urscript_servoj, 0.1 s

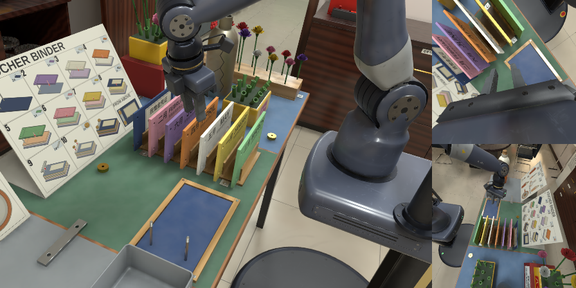R joints -31 32 87 -13 74 -30, 428 165 225, -8 -29 -95, -91 41 -5, 30. Torso joints 509. Base. Camera 158 784 621, 26 -77 -58, -91 -40 11
servoj([-0.5371, 0.5625, 1.5188, -0.2208, 1.2864, -0.5165])
rq_move(184)
set_torso([0.509])
set_base([0.000, 0.000, 0.0000])

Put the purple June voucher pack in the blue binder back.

servoj([-0.4382, 0.6317, 1.4517, -0.2832, 1.2547, -0.8013])
